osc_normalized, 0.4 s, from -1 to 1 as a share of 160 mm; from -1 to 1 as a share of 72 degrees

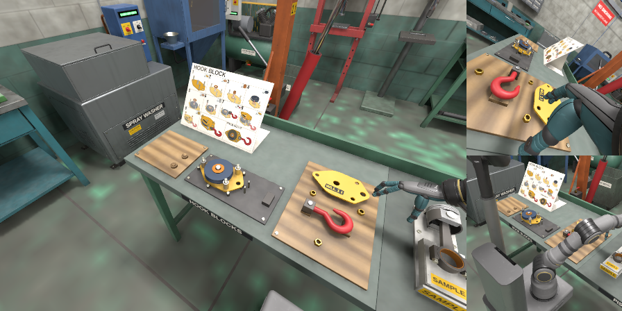R 505 -19 99, -16 17 -97, 36 93 11, 81, tips 12 -10 103, 18 88 105, 3 89 105. Base. Camera 9 202 589, 61 38 -69, 53 -85 0

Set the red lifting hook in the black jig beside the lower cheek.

[-0.165, 0.291, -0.032, -0.034, -0.071, 0.315, -1.00, 0.000, 0.000, 0.000, 0.000, 0.000, 0.000, 0.000, 0.000, 0.000, 0.000, 0.000, 0.000]
